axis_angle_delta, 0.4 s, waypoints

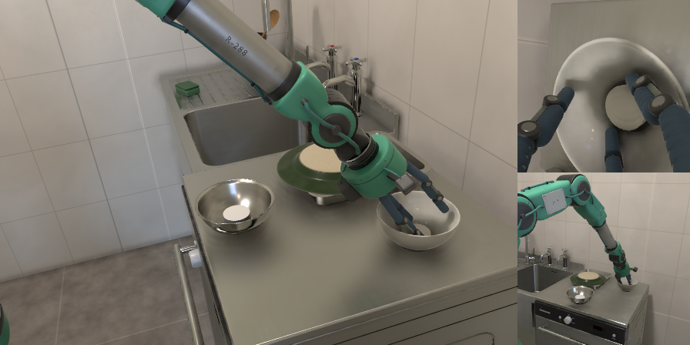R 944 -379 973, 56 -23 -80, -70 -65 -30, 70. Camera 368 -889 1519, 37 79 -49, 88 -47 -9

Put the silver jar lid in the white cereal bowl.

position: -2.1 1.0 7.4; gripper: 8.3
